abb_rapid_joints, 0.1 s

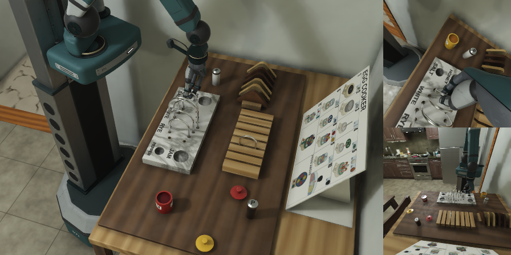R joints -19 23 123 35 -74, 421 93 112, 2 -60 -80, -4 80 -60, 0, tips 15 40 124, 21 53 125, 4 52 125. Torso joints 715. Base. Camera 1046 -739 1066, -40 55 -73, 81 59 0
MoveAbsJ [-18.8,22.6,122.6,35.3,-73.7], vmax, fine, tool0;
g_MoveTo 0.0;
Set_thumb [15.2,40.4,123.9];
Set_index [21.4,53.3,124.8];
Set_middle [4.3,52.1,125.4];
Set_torso [714.7];
Set_base [0.0,0.0,0.0];

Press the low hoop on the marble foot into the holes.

Set_thumb [15.7,40.6,123.4];
Set_index [21.3,52.7,124.6];
Set_middle [4.3,51.9,125.3];
